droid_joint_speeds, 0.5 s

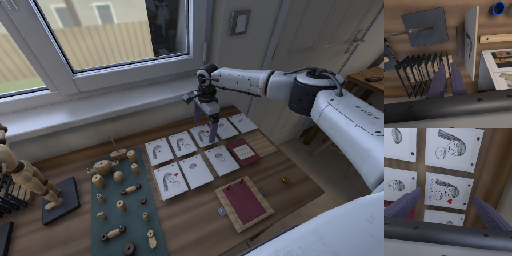R joints 81 32 -94 58 -92 79 -65, 592 -276 62, 0 -1 -100, 100 3 0, 128. L joints 84 62 -86 59 88 -81 1, 533 548 133, 10 1 -100, -9 100 0, 14. Torso joints 379. Base. Camera 145 -31 571, 66 -27 -70, -38 -92 0

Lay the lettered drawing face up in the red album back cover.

[-0.09, -0.02, -0.01, -0.06, -0.02, -0.10, -0.01, 0.00, -0.13, -0.02, 0.00, -0.03, 0.01, 0.13, -0.01, 0.89, 0.000, 0.000, 0.000, 0.000]
